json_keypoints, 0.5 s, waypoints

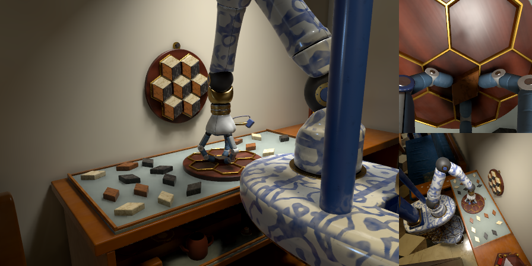R 409 19 32, -1 0 -100, -50 87 1, 39, tips 0 -28 133, 24 14 133, -23 14 133. Base. Camera -343 622 374, 79 -55 -25, -58 -82 -3
{"arm": {"points": [410.1, 18.9, 152.0, 423.6, -6.2, 31.8, 394.5, 44.9, 32.3], "thumb": [0.0, -28.3, 132.9], "index": [23.7, 13.9, 132.6], "middle": [-22.7, 13.6, 132.5]}, "base": [0.0, 0.0, 0.000]}

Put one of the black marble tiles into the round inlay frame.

{"arm": {"points": [409.5, 19.3, 173.4, 425.1, -9.3, 53.2, 392.0, 48.8, 53.6], "thumb": [0.0, -32.1, 132.9], "index": [27.2, 15.8, 132.7], "middle": [-26.5, 16.2, 132.5]}, "base": [0.1, 0.0, 0.000]}
